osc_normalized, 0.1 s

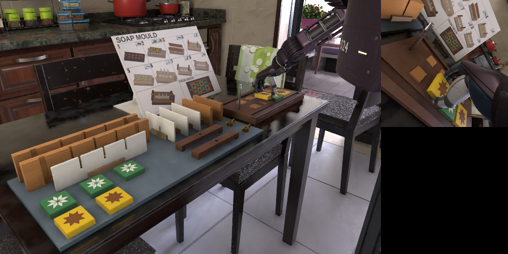R 128 -570 822, -11 -15 -98, 77 -63 1, 49, tips 13 9 104, 17 71 106, 3 70 105, -11 63 102, -23 66 92. Base. Camera 349 471 1166, 4 -91 -42, -100 -4 -1

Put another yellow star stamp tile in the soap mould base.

[-0.001, 0.001, -0.010, -0.019, 0.016, -0.003, 0.16, 0.000, 0.000, 0.000, 0.000, 0.000, 0.000, 0.000, 0.000, 0.000, 0.000, 0.000, 0.000, 0.000, 0.000, 0.000, 0.000, 0.000, 0.000]
